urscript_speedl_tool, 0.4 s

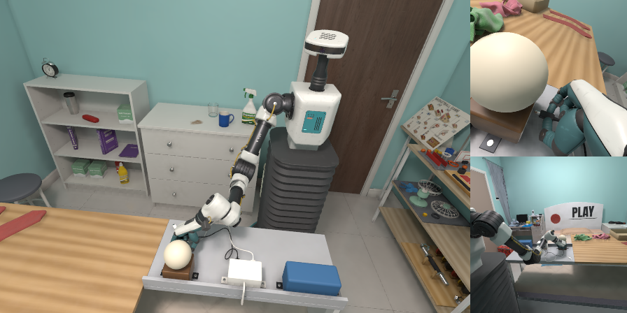R -144 810 592, -6 95 -31, -99 -3 11, 1, tips 18 35 106, 18 56 108, 6 46 62, -10 44 56, -22 42 51. Base. Camera 842, 3 54 84, 100 -6 0

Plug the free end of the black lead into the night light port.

speedl(in_tool([0.017, -0.001, 0.005, -0.01, 0.00, 0.02]), a=5)
rq_move(255)
set_thumb([0.000, 0.000, 0.000])
set_index([0.000, 0.000, 0.000])
set_middle([0.000, 0.000, 0.000])
set_ring([0.000, 0.000, 0.000])
set_little([0.000, 0.000, 0.000])
set_base([0.000, 0.000, 0.000])
